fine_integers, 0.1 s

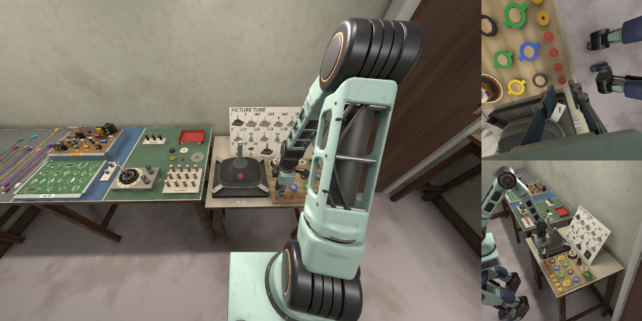R 398 -49 70, -1 0 -100, -100 0 1, 35. Base. Camera -2 135 753, 66 0 -75, 0 -100 0
39820,-4867,7030,22190,-22136,-73,3507,0,0,0

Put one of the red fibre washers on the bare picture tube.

39741,-5060,5451,22405,-22011,56,3508,-16,0,-1
